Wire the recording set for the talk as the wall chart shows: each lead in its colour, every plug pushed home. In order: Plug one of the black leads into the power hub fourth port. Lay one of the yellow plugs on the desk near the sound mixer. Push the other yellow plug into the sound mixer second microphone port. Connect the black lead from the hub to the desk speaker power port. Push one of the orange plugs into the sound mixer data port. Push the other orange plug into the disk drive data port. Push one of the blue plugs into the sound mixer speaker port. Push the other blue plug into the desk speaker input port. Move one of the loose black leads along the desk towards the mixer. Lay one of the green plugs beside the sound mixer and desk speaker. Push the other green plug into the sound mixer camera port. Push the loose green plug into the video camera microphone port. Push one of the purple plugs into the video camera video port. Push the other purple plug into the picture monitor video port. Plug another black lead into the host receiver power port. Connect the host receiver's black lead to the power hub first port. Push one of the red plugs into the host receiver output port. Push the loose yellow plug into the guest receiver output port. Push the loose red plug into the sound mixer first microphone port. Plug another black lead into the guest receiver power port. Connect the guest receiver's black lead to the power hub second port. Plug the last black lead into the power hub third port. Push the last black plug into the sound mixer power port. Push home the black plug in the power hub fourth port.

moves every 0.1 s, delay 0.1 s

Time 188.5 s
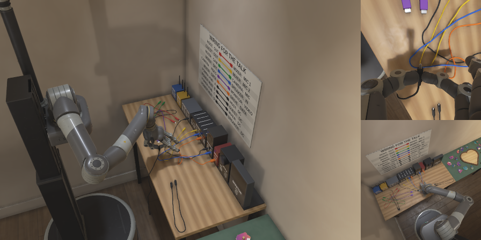C540 R469824579520597514598480498004t500484659i530594677m500511661r470602674e412759481

R487514523502493500500t500511492i500501499m500484490r500505497
R491510517502495500500t500511493i500502499e507501506
R495505508
R499501502500499500500t500509494m500488493r500501499
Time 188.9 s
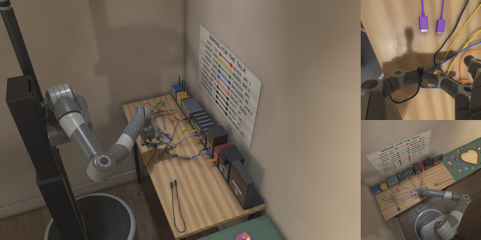C540 R464830590519597517598479508004t500484659i530593677m500511661r470606672e417760485

hold
hold
R500500500i500501500r500498501
Rr500497502
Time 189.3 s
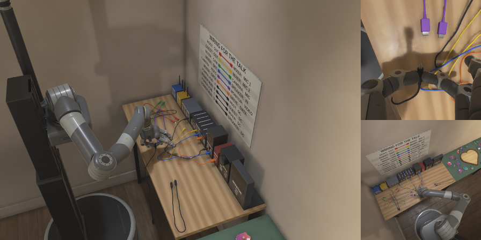C540 R464831590519597517597479509004t500484659i530594677m500511661r470607671e417760485

hold
hold
hold
hold
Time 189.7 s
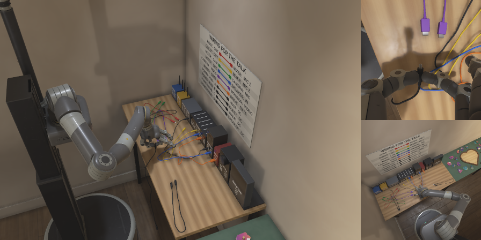C540 R464831590519597517597479509004t500484659i530595677m500512661r470604673e417760485

hold
hold
hold
hold
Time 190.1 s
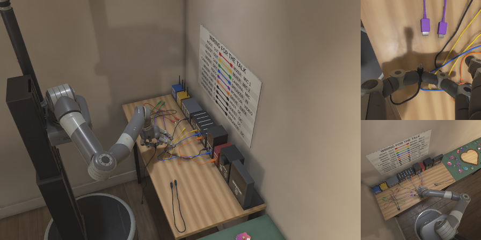C540 R464831590519597517597479509004t500484659i530595677m500512661r470604673e417760485

hold
hold
hold
hold
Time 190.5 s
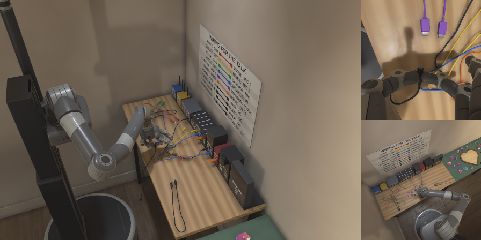C540 R464831590519597517597479509004t500484659i530595677m500512661r470604673e417760485

hold
hold
hold
hold
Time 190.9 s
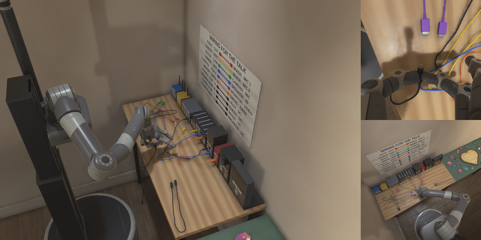C540 R464831590519597517597479509004t500484659i530595677m500512661r470604673e417760485

hold
hold
hold
hold
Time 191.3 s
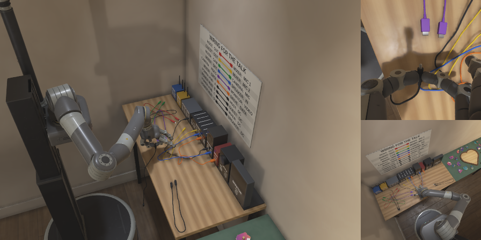C540 R464831590519597517597479509004t500484659i530595677m500512661r470604673e417760485

hold
hold
hold
hold
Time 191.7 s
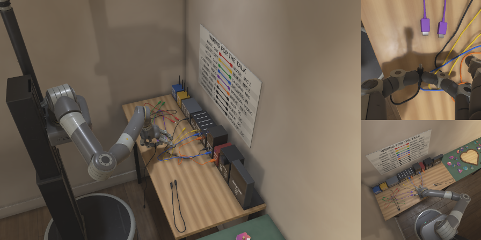C540 R464831590519597517597479509004t500484659i530595677m500512661r470604673e417760485

hold
hold
hold
hold
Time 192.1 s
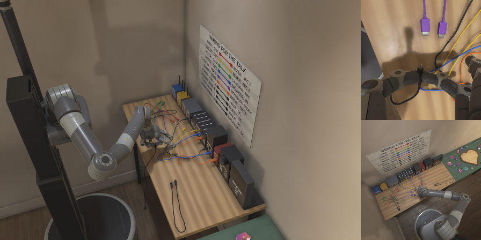C540 R464831590519597517597479509004t500484659i530595677m500512661r470604673e417760485

hold
hold
hold
hold
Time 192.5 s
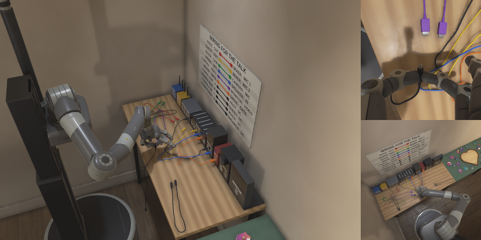C540 R464831590519597517597479509004t500484659i530595677m500512661r470604673e417760485

hold
hold
hold
hold
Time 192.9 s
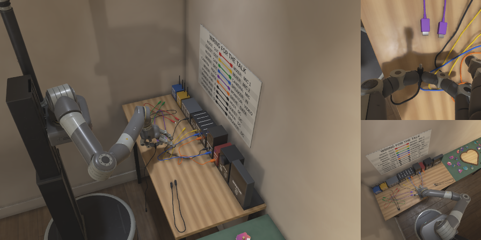C540 R464831590519597517597479509004t500484659i530595677m500512661r470604673e417760485

hold
hold
hold
hold
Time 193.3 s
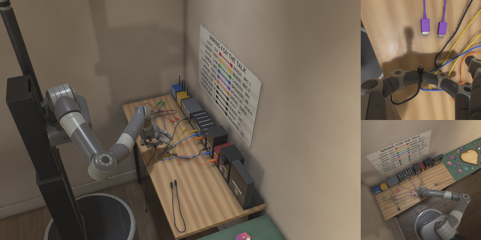C540 R464831590519597517597479509004t500484659i530595677m500512661r470604673e417760485

hold
hold
hold
hold
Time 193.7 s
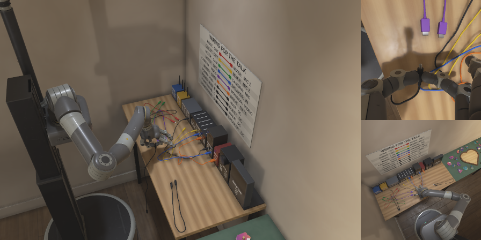C540 R464831590519597517597479509004t500484659i530595677m500512661r470604673e417760485

hold
hold
hold
hold
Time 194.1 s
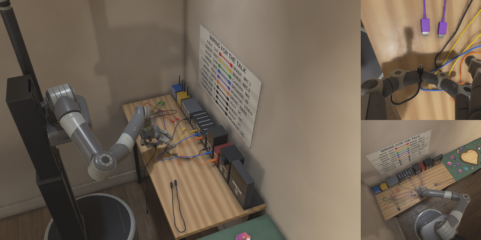C540 R464831590519597517597479509004t500484659i530595677m500512661r470604673e417760485

hold
hold
hold
hold
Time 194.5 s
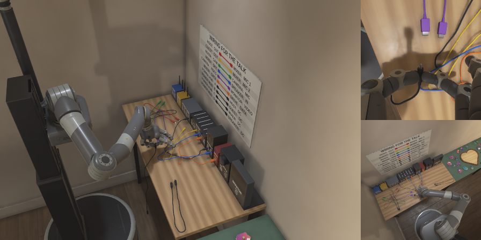C540 R464831590519597517597479509004t500484659i530595677m500512661r470604673e417760485

hold
hold
hold
hold
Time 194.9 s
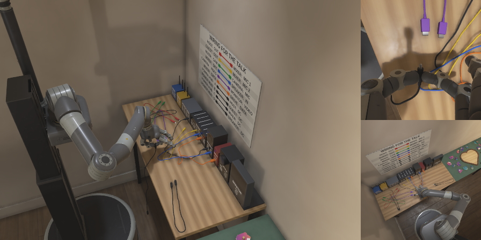C540 R464831590519597517597479509004t500484659i530595677m500512661r470604673e417760485

hold
hold
hold
hold
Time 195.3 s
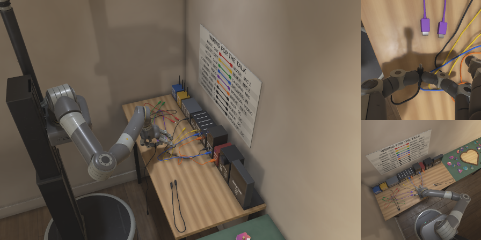C540 R464831590519597517597479509004t500484659i530595677m500512661r470604673e417760485

hold
hold
hold
hold
hold
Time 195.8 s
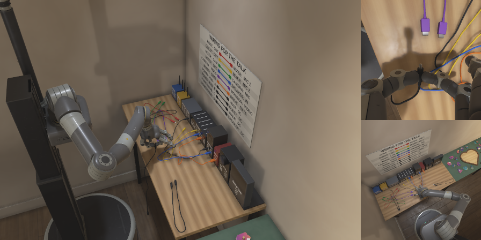C540 R464831590519597517597479509004t500484659i530595677m500512661r470604673e417760485

hold
R500490499501501501500
R501479498503502503500e501487495
R502468497504504505500m500486492r500501499e502482493
R502461497505505506500t500511493m500483490e502478492
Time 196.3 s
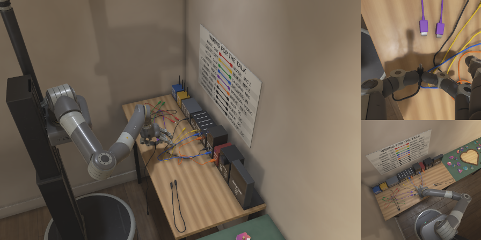C540 R464826590517597519598481507004t500484659i530595677m500512661r470604673e417757484

R502455497506505507500t500513492m500481488r500500499e502472491
R502451498506505507500t500514490m500479485r500498501e502470491
R502450499507505507500t500516489m500476483r500496502e501470492
R501450500507506507500t500517488m500474481r500495503e500471493
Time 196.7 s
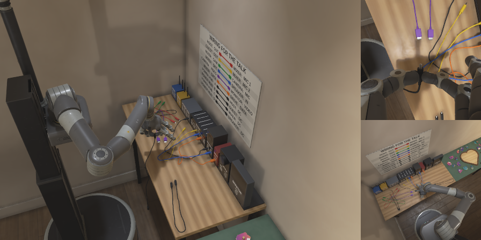C540 R464807589510596526599490497004t500484659i530595677m500512661r470603673e418745480

R501450501507506507500r500496502e500473495
R501450502508506507500e499474496
R501450502508507507500e497475495
R501450502508507506500r500498500e495475494
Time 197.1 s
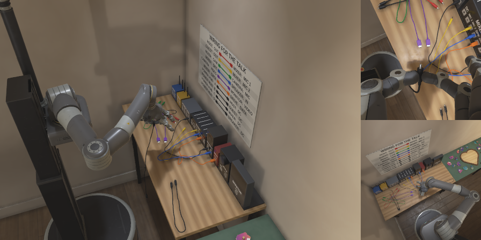C540 R465785589504593536599501488004t500484659i530595677m500511661r470598675e418733477

R501450502508507505500e494478494
R501450502508508504500r500498501
R500450503507508503500e493479495
R499451503507508502500e493478497
